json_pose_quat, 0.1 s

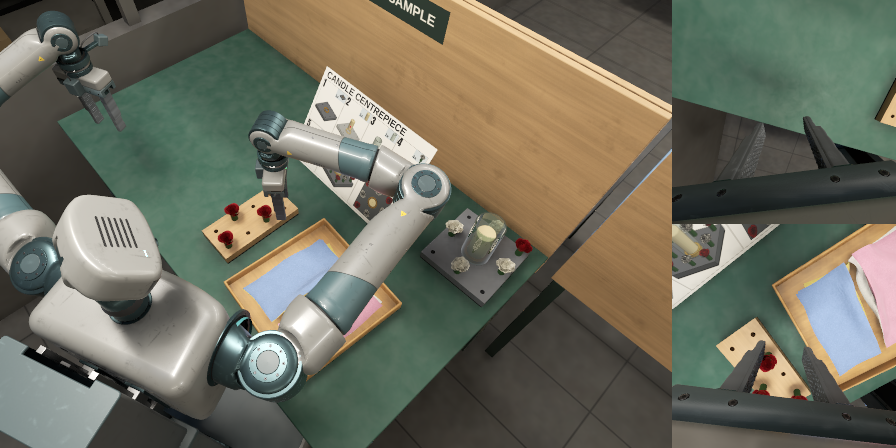R 478 -35 150, 0 -1 -100, -93 -37 1, 60. L 487 472 238, 0 0 -100, 0 -100 0, 61. Base. Camera -76 -408 1078, 50 20 -84, 39 -92 1
{"right": {"position": [0.478, -0.035, 0.150], "rotation": [0.005, 0.827, -0.562, 0.002], "gripper": 0.060}, "left": {"position": [0.487, 0.472, 0.238], "rotation": [0.001, -1.000, -0.001, 0.000], "gripper": 0.061}, "base": [0.000, 0.000, 0.000]}

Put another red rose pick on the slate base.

{"right": {"position": [0.484, 0.021, 0.131], "rotation": [0.003, 0.823, -0.569, -0.002]}}
